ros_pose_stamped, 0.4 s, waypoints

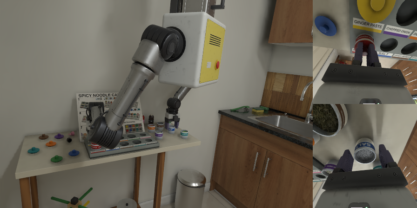R 242 -349 45, 0 0 -100, -50 -87 0, 68. L 418 181 72, 0 0 -100, -50 -87 0, 14. Base. Camera -346 858 537, 50 -83 -24, -84 -53 8
right_pose: {position: {x: 0.2421, y: -0.3494, z: 0.0452}, orientation: {x: 0.966, y: -0.259, z: 0.000, w: 0.001}}
right_gripper: {position: 0.0682}
left_pose: {position: {x: 0.4184, y: 0.1805, z: 0.0717}, orientation: {x: 0.966, y: -0.259, z: 0.002, w: 0.001}}
left_gripper: {position: 0.0142}
base: {forward: 0.0000, left: 0.0000, turn_left: 0.000}

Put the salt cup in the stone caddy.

right_pose: {position: {x: 0.2421, y: -0.3494, z: 0.0372}, orientation: {x: 0.966, y: -0.259, z: 0.000, w: 0.000}}
right_gripper: {position: 0.0482}
left_pose: {position: {x: 0.4184, y: 0.1805, z: 0.0597}, orientation: {x: 0.966, y: -0.259, z: 0.002, w: 0.001}}
left_gripper: {position: 0.0083}
base: {forward: 0.0000, left: 0.0001, turn_left: 0.000}
